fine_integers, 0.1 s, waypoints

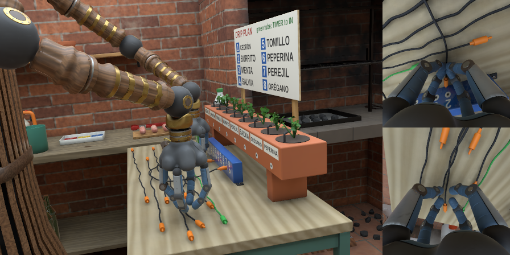R 513 -387 42, 0 0 -100, 91 -42 0, 26, tips 0 -22 179, 23 0 179, 0 23 179, -23 0 179. L 630 94 16, 0 0 -100, -38 93 0, 3, tips 0 11 177, 10 0 176, 1 -12 177, -11 1 177. Base. Camera 402 -1271 434, 15 97 -20, 98 -17 -9
51262,-38708,4220,-26480,-16875,-13,2552,0,-2247,17905,2307,13,17890,4,2266,17910,-2269,30,17852,63009,9356,1621,-6030,30805,50,290,0,1064,17678,1004,-19,17625,126,-1186,17698,-1116,133,17694,0,0,0

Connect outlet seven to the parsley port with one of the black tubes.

51281,-38722,4201,-26480,-16875,-15,2542,0,-2341,17870,2306,10,17919,18,2337,17887,-2369,46,17916,62546,8680,1427,-7330,30557,8,0,0,450,17285,103,-27,17103,39,-45,17065,3,-24,17008,32,-40,3
